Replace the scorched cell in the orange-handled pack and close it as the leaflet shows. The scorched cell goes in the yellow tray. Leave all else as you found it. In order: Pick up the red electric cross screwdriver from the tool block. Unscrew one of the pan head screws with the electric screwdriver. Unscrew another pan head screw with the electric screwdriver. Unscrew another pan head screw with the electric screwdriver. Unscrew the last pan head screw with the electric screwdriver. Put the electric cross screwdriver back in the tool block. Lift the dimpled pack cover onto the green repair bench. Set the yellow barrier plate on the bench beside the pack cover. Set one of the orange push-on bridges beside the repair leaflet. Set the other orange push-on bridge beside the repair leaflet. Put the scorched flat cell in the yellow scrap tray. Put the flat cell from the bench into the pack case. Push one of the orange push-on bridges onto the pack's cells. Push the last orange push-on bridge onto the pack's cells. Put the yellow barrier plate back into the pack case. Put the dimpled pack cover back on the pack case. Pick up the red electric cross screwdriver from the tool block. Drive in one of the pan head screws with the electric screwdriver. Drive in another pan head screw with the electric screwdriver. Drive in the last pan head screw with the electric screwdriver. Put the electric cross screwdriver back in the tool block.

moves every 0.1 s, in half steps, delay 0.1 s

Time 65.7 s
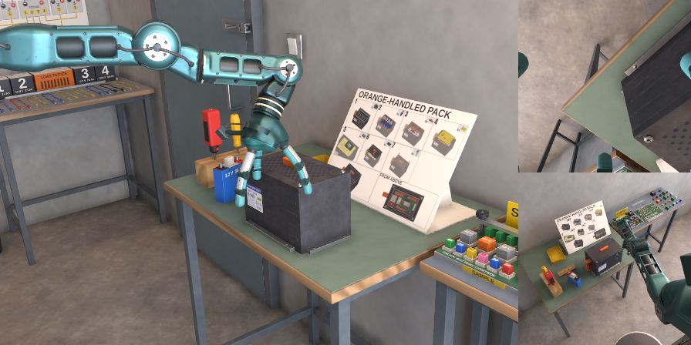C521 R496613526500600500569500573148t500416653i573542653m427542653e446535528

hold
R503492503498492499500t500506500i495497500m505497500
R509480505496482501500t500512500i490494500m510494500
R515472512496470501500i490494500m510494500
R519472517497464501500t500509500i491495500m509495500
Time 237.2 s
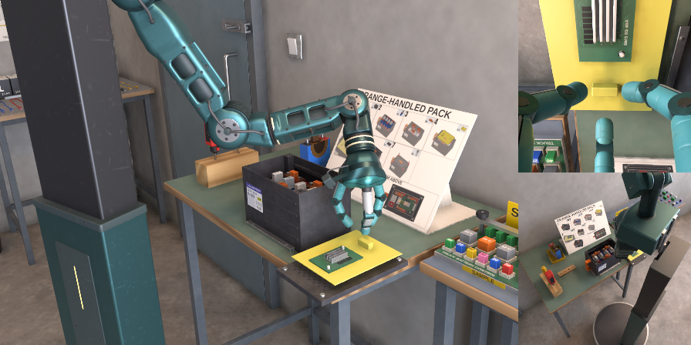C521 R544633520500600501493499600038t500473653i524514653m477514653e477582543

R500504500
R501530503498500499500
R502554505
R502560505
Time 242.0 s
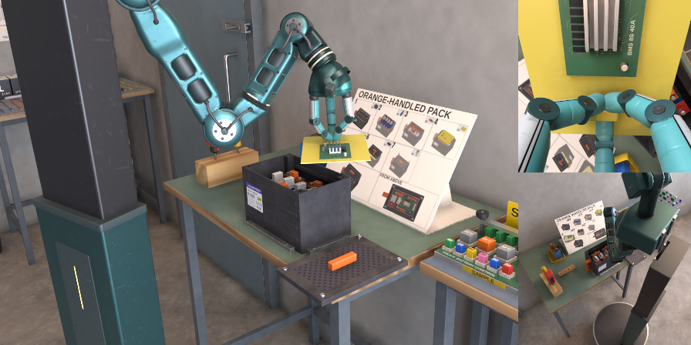C521 R530593551504600497415505552006t500494649i505503650m482510651e469585553

R436526569497462501500
R440530564497462501500
R442534558497460501500
R444534557497460501500
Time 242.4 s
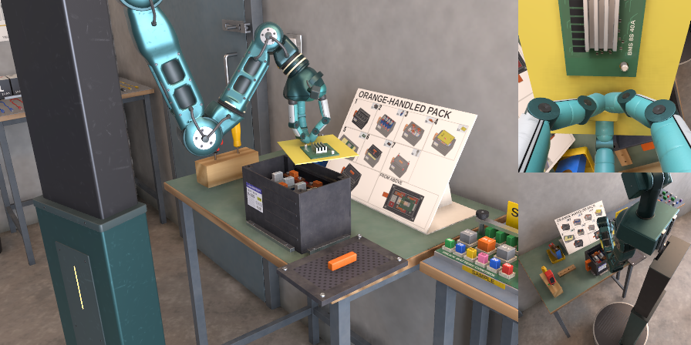C521 R518599565505600496404506526006t500494649i505503650m482510651e455590554

R445538555497460501500
R446542553498462499500
R453542543498468499500
R466538531498478499500
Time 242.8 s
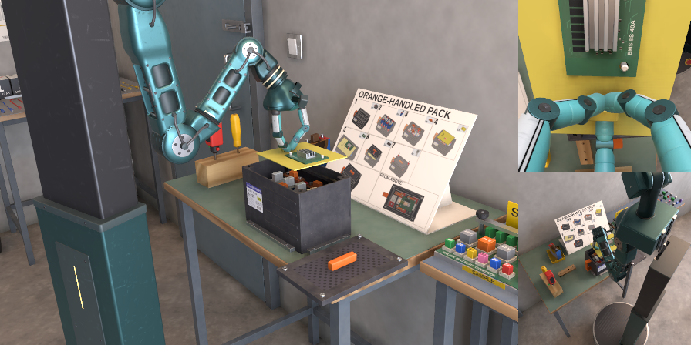C521 R507608575506600495400506500006t500494649i505503650m482510651e442592550

R483524518500488500500
R495510507
hold
hold
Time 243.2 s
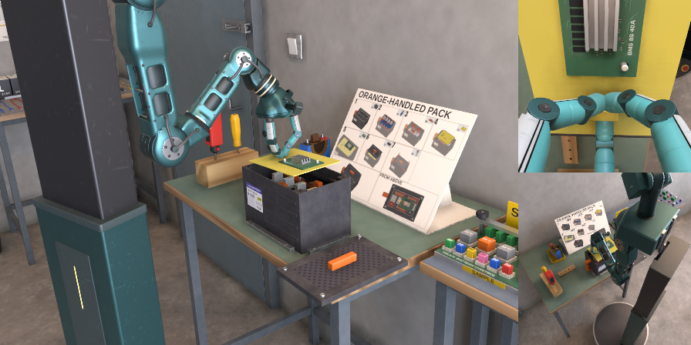C521 R505611578506600495400506494006t500494649i505503650m482510651e439592548

R498500493509498516500
R496502488515498529500
R498510489513498524500
R501516496
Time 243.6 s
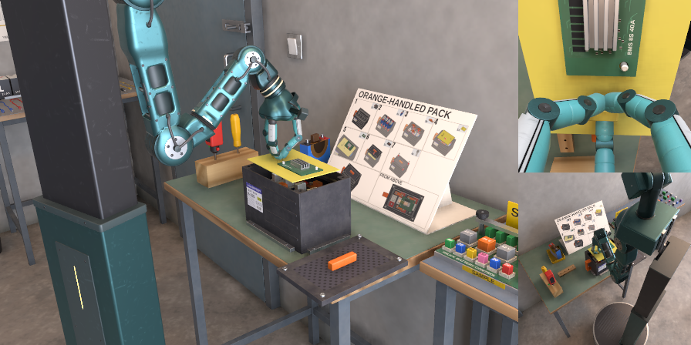C521 R504612576492600503401493493006t500494649i505503650m482510651e443592549

R503514503
R506508506
R505506504
R504510501
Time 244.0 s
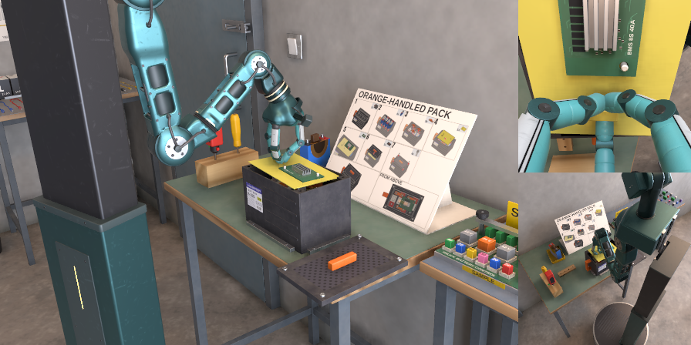C521 R505615577492600503401492493006t500494649i505503650m482510651e443592549

R503508497
R504506495499500497500
R501512496498500493500
R496522499497500490500
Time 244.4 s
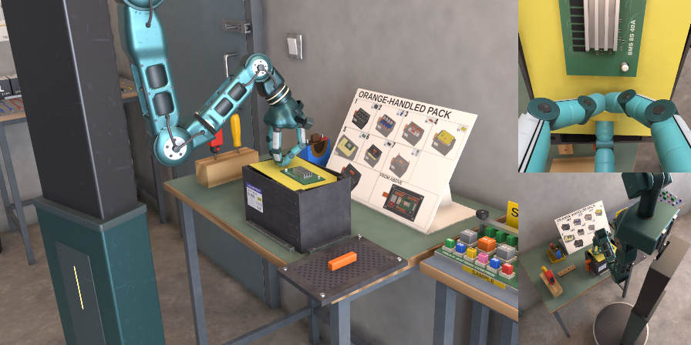C521 R506617576493600503400494493006t500494649i505503650m482510651e441592548

R495526502494500487500
R492524504494500487500
R496514501497500490500
R498504499
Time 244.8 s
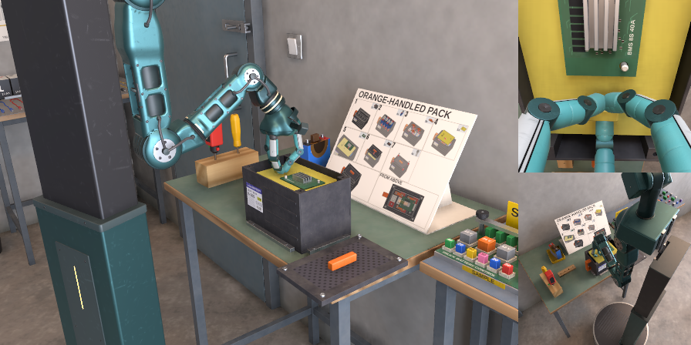C521 R505621577501600500400501493006t500494649i505503650m482510651e435592545

hold
hold
Rt500507494i484491487m521488487
Rt500489497i508505500m490506500
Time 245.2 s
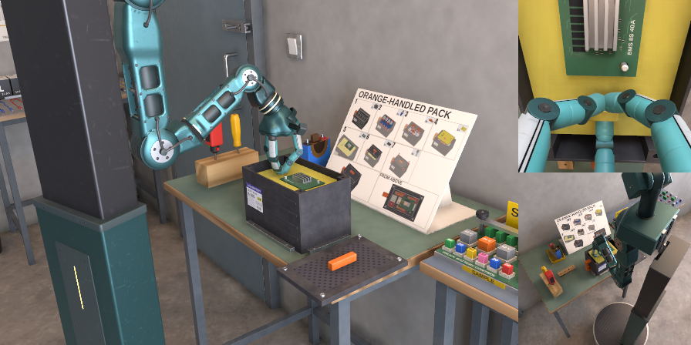C521 R505621577501600500400501493006t500493649i505503650m482511651e435592545

Rm491505499
Rt500489497i509505499m490506499
Rt500487501i509505499m490506500
Rt500494503i511507501m497502501
